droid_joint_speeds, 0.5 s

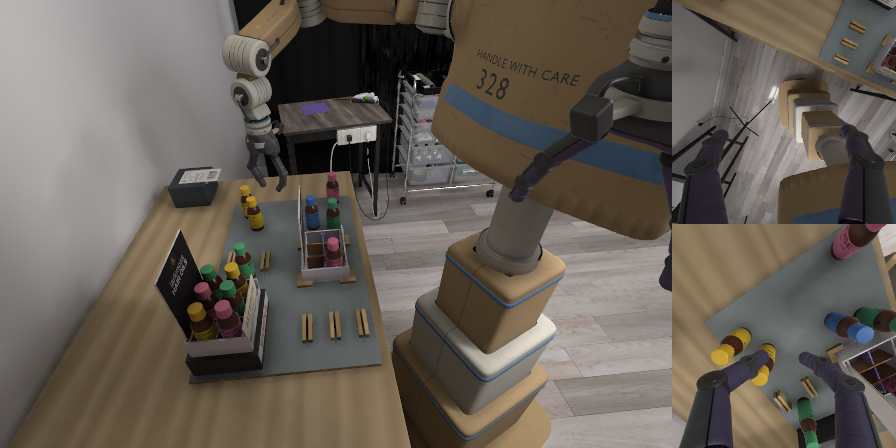R joints 100 55 -124 88 -64 7 1, 385 -441 133, -1 1 -100, -54 84 1, 34, tips 0 -26 146, 0 25 147. L joints 137 31 -96 137 -70 40 -69, 242 191 376, 0 0 -100, 0 -100 0, 126, tips 0 75 146, 0 -74 147. Torso joints 645. Base. Camera 564 300 591, -34 -70 -63, -88 47 -4

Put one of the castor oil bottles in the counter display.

[-0.20, -0.31, -0.02, -1.05, 0.00, 0.42, -0.57, 0.72, 0.000, 0.000, 0.000, 0.000, 0.000, 0.000, 0.00, 0.00, 0.00, 0.01, 0.00, 0.00, 0.01, 0.00, 0.000, 0.000, 0.000, 0.000, 0.000, 0.000, 0.000, 0.000, 0.000, 0.000]
